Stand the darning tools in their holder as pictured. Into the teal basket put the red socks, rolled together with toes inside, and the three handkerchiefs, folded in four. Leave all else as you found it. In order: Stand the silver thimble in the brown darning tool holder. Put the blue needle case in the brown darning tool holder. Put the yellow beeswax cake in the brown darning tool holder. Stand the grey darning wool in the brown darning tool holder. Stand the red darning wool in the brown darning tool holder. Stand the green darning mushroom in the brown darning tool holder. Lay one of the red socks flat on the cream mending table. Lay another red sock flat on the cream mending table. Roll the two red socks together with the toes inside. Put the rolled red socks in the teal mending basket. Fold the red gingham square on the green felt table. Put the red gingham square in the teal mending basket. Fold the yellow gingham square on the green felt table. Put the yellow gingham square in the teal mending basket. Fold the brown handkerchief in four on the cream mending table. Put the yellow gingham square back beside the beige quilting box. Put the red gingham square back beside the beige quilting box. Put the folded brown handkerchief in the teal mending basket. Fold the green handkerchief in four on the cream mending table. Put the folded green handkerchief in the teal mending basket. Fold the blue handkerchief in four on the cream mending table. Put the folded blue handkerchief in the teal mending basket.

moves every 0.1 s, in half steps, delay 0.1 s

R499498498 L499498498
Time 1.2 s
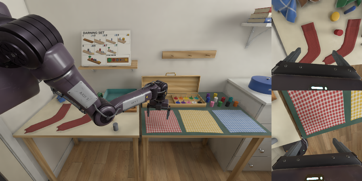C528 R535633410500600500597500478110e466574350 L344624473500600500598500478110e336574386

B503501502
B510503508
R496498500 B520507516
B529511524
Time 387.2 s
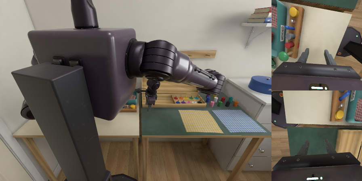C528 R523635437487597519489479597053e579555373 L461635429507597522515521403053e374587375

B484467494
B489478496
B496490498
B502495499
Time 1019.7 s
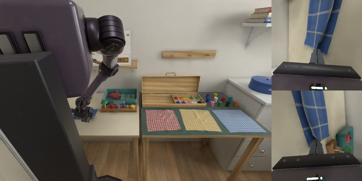C528 R408663451496570571516430570002e462555431 L345662457515570570504570429004e315554366

R502496496 L501496497
R502498487 L500496488
R500496481e491502493 L500496481
R499494475 L501494474
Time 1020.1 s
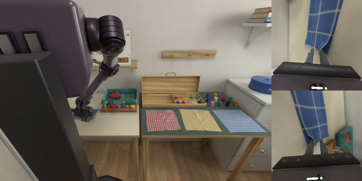C528 R408662451496570571516430570020e463554431 L345662456515570570504570429020e314553365

R500492472 L502492471
R500486472 L499486470
R501478474 L500476472
R501466478 L501464478
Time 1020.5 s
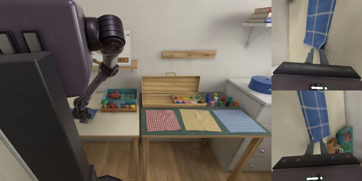C528 R407660445496570571516430570020e463555430 L344660451515570570504570429020e312551362

R501458483 L503458485
R500470493 L502470492
R502488499 L502488496
hold
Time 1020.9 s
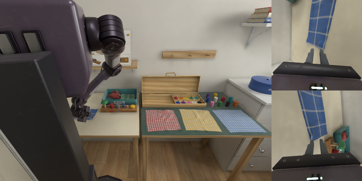C528 R407653442496570571516430570020e467555432 L344653447515570570504570429020e307546358

hold
R499496491499506503503 L507496508498506504503
R499494482497512506505 L513492513495514508505
R498492480496514509500 L517490518495518508500
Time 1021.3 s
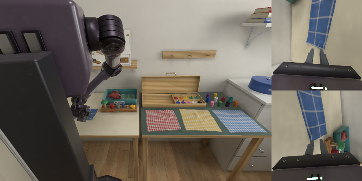C528 R407653441497571571518431570020e467555431 L344653448516571569502569428020e307546358

R497490483495514512504 L519490517494518510504
R494490482495516512500 L521490516493520511500
R495490480494518510503 L522490517493522511504e500490532
R492490479494518510500 L523490519493522511500e502490536
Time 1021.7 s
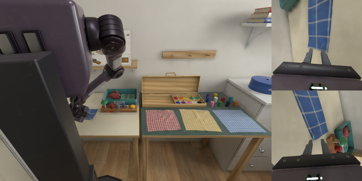C528 R405651438499573568531435570029e470558429 L348651452520575563487566426028e307544362

R491490480494520513504 L525490518491522512503
R489490481494520513500 L526488517491524512500
R490490483494520513504 L526488517491524512504
R490490483495520515500 L531490517491526512500
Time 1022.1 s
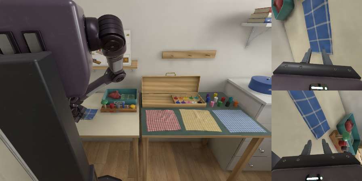C528 R403649434502576565547442567036e473563425 L353649456523581555468559426035e308542370

R488490484495522515504 L531490514490526515505
R485490486493522516500 L533490513490526515500
R485492486492522514505 L533492513489528513504
R486492488492522514500 L534492510489528513500
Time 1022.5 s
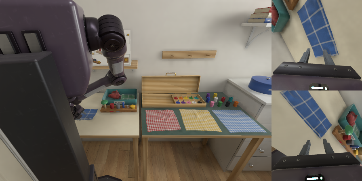C528 R400647430504580560563451561044e474566421 L360647460524586544448550431044e310541378

R485492490493522516500 L535492507492528514500
R486494492495522515500 L534494506490528515500
R484494493495522515500 L534494506490528515500
R485494495493522516500 L534494503490526515500
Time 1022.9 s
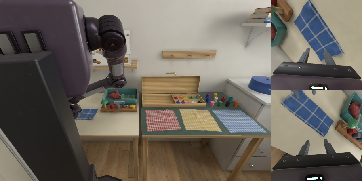C528 R396646428505583555577462551049e474569417 L366646462523592532429539441048e315540388

R485496497493522516500 L532496500489526513500
R487498498492522514500 L532496500489526513500
R487496501492522514500 L531496498492528514500
R489498502495522515500 L530498496492526514500
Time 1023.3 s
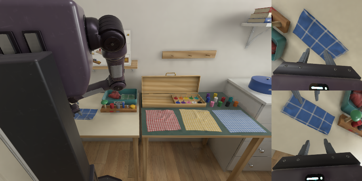C528 R392645428505587549589474538049e474571414 L373646463519596521415526454048e323538397

R489498502495520515500 L527498495491524512500
R490498503494520513500 L527498495491524512500
R493498504494520513500 L525498495492524514500
R493496504494518513500 L524496493491522512500
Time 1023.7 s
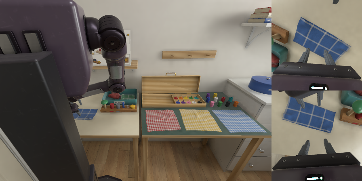C528 R389645429503590544596485524049e474572411 L379646462512599511406515470048e331537405

R494496506495516512500 L523496491493522511500
R494496506494516510500 L521496492494520510500
R496494505494516510500 L517494493494518510500
R496494505496514509500 L516494491493518509500e537490523
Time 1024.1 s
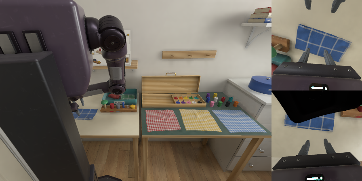C528 R388644430501592540599494512049e475574409 L384645461505600505401506486048e339536410

R499496505498512508500e498500501 L514496492493516509500
R499498503499508505500 L509496495
hold
hold
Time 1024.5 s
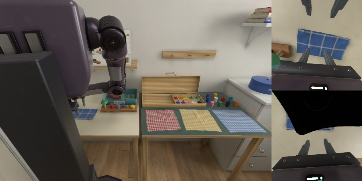C528 R387644432499593537600500503049e475574408 L386644460500600500400500496048e345534414

hold
hold
R502498499
L501500497
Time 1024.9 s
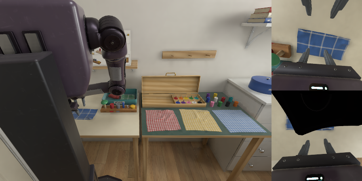C528 R387644431499593537600500502049e475574408 L386644460500600500400500496048e344534414

hold
hold
hold
B503503497
L502498496 B511512489
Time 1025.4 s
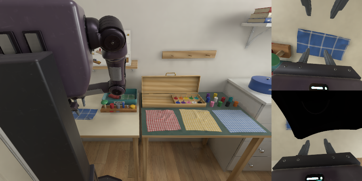C528 R387644432499593537600500502049e475574408 L386645460500600500400500496048e344534414

B522524478
B530532471
L489504504 B532534469
B528530474
